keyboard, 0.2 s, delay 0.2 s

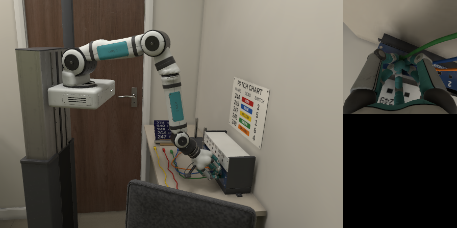R 239 581 1098, 72 68 11, 22 -37 90, 6, tips 0 -16 144, 16 6 143, 4 10 141, -6 2 139, 7 -2 129. Base. Camera 651, 1 27 96, 100 -5 0

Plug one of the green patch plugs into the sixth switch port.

> a2 r1 z4 thumb 0 -3 0 index 3 -1 0 middle 2 2 0 ring -2 2 0 little -3 -2 1
